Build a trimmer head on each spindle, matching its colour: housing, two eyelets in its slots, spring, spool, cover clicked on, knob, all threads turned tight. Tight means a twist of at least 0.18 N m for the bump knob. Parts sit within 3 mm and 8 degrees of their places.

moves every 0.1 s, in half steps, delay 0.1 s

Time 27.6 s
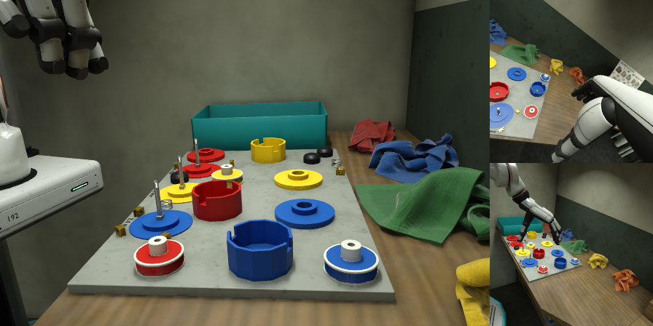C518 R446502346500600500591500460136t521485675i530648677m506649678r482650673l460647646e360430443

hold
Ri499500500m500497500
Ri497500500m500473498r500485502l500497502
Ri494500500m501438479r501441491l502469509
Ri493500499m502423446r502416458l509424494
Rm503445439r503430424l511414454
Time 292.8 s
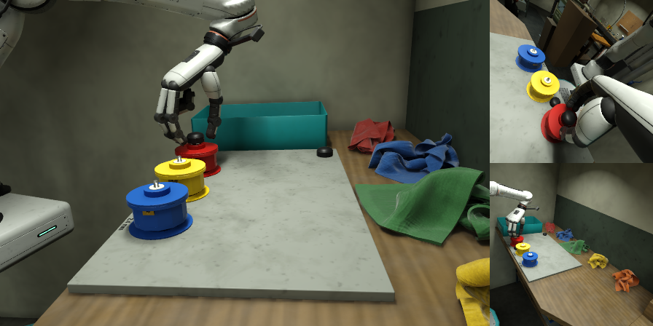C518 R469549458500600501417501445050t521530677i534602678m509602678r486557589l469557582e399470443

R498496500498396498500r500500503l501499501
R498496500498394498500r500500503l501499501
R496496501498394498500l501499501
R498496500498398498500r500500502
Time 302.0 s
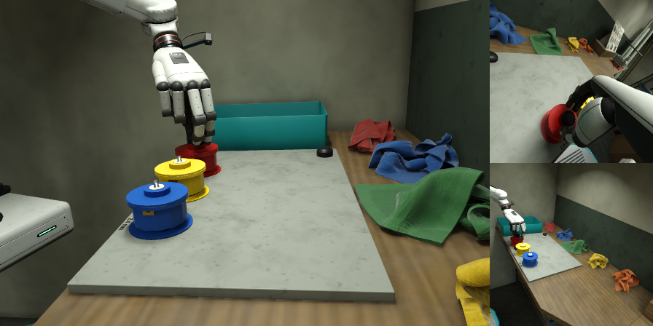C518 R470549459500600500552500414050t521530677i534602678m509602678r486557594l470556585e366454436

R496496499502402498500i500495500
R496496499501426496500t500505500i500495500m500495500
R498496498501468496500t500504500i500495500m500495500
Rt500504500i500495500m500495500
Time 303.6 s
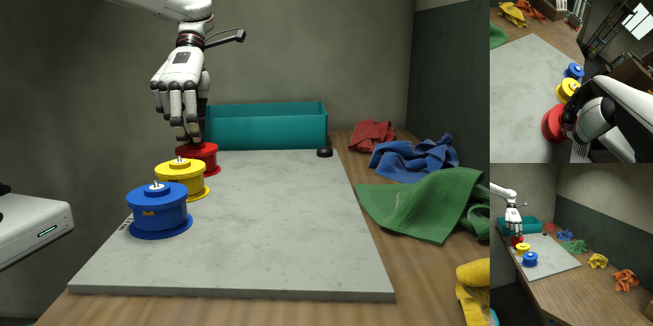C518 R469549459502600500459500409032t520539676i534591678m509592678r486558584l470558576e387463445

R497500496500604502500
R497500496502604502500r500501497l500501497
R497498496502602502500
R497498496502596502500m500494498r499502498
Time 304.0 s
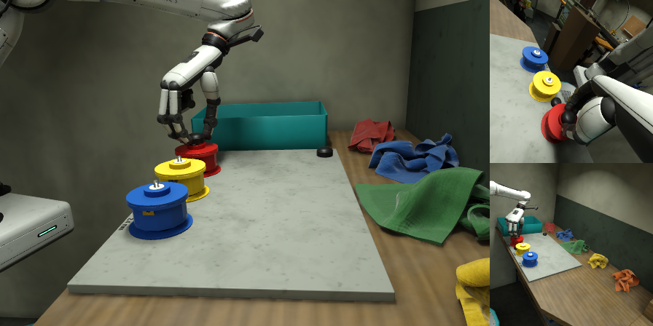C518 R469549459501600499407500464031t521539676i534591678m509592678r486558581l469559573e401471443

R497498496502592500500t502511498i499495499m500496499r500501499
R497498496502586500500t501503500i500499500m500499500r500500501
R497498496504582499500t500499500i500501500m500501500r500499501l500500501
R498498498504562499500t500499500i500502500m500501500
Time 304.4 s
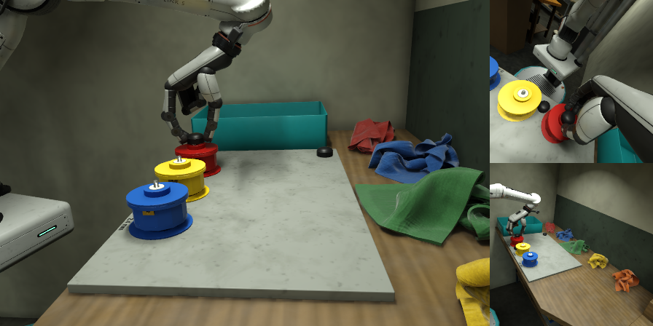C518 R469549459500600498402500522033t520538677i534591678m509593678r486559580l469559573e403471437

R498498498504530499500t501498500i500502500m500502500
R498498500504486497500t501498500i500503500m500502500
R498498498502446498500t501494500i500507500m500506500r500499503l501499502
R498498498500424500500i500508500m500507500l501497504
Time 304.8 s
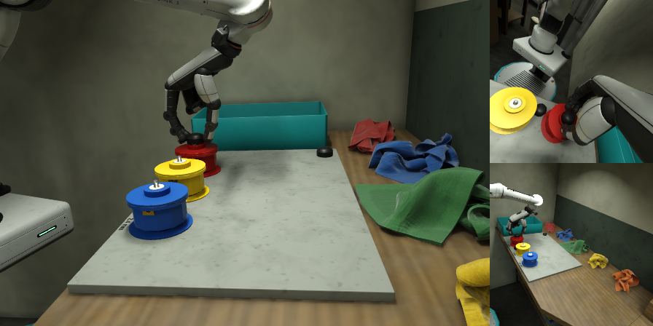C518 R469549458501600500403500523040t521535677i534596678m509597678r486558582l469559574e402470436

R498498500498416500500r500499508l502496505
R498500500498412500500r500499505l501497505
R498500500498406500500l501498504
R498498500498400500500r500500503
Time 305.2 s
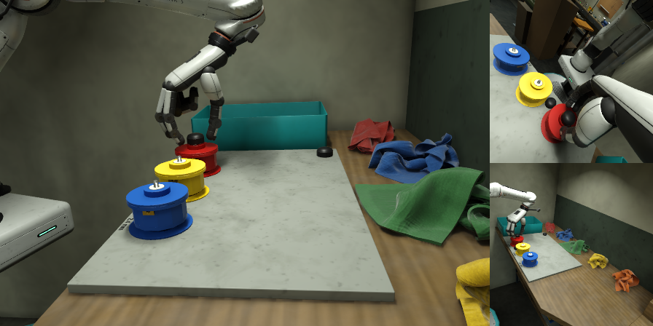C518 R469549458501600501406501467050t521531677i534602678m509602678r486557588l470555580e402471441

R498498500498396500500r500500503l501500503
R498498500496396499500r500500503
R498496500498394498500r500500503
R498494500498396498500l500501502
